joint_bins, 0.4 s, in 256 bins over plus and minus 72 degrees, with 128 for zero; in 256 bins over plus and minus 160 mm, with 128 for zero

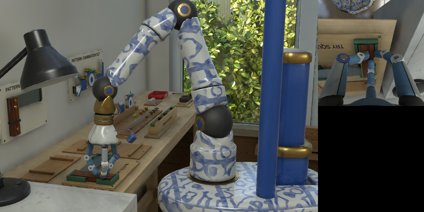R joints 63 20 69 132 -25 40 -17, 394 3 44, 6 5 -100, 76 65 8, 16, tips 0 -13 142, 15 9 147, -16 9 147. Torso joints 480. Camera 288 1261 533, -5 -97 -22, -100 5 -1

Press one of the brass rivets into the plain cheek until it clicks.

125 129 126 128 126 127 130 41 128 126 129 128 128 128 128 128 128 127
